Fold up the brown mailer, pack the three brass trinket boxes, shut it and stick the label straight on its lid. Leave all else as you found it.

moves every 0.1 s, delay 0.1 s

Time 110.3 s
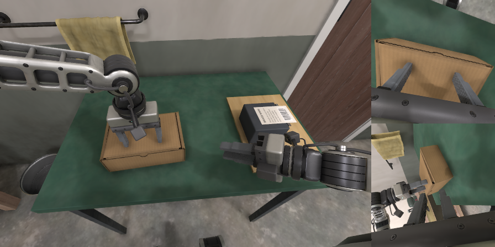C550 R525591305417538541535592485026e628542252 L470601317500600499401500484083e408522290 E492550

R514502503500504501500 L500503500
R515501503501504501500
R515501503501504501500 L500503500
R515502503500504500500e500501482
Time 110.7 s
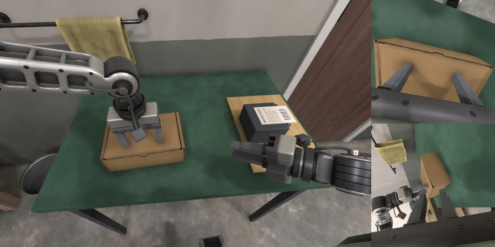C550 R531592306419536546533593484026e629541245 L470601317500600499401500484083e408522290 E492550

R515502503500504500500e500502480 L500503500
R519501505500506501500e498504476 L500503500501500500500
R524502507500508502500e496509468 L500503500
R527502509501509502500e493514464 L500503500
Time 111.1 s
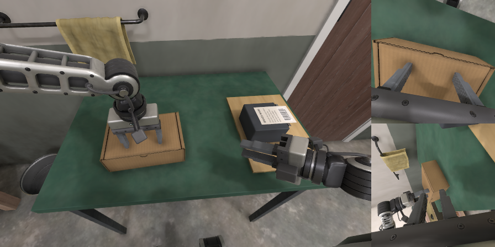C550 R538593308422535552530594482026e629542237 L470602317500600500401500484083e408523290 E492550

R529503509501510501500e490515465 L500504500
R536504513501513502500e489513467 L500505500
R546505519501518503500e488512469 L500505500
R552504524501521504500e488513475 L500505500
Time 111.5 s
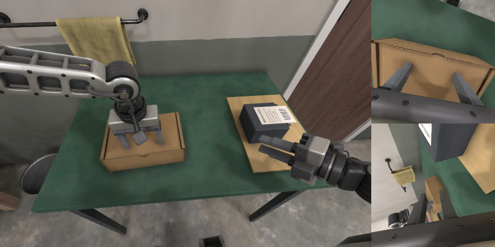C550 R553594313431532565524595478026e625547222 L470603317500600501401500484083e408523290 E492550

R554504526501523504500e489513481 L500506500
R554505526501523504500e489516487 L500507500
R554505525502523503500e489518490
R547504521501520503500e490518494
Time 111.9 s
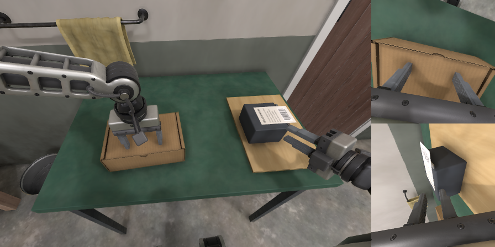C550 R576596324455527585510596474026e620553214 L470604317500600501401500484083e408523290 E492550

R537504517501515503500e492515497
R522502511501509501500
R508501504500504500500
hold
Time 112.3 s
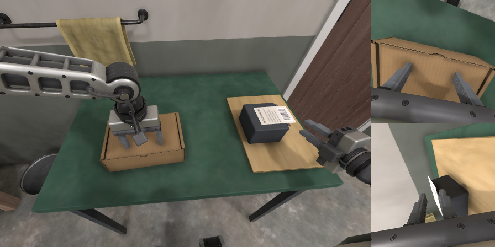C550 R590597330471525592502597475026e617559212 L470604317500600501401500484083e408523290 E492550

hold
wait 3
R500501502
hold
hold
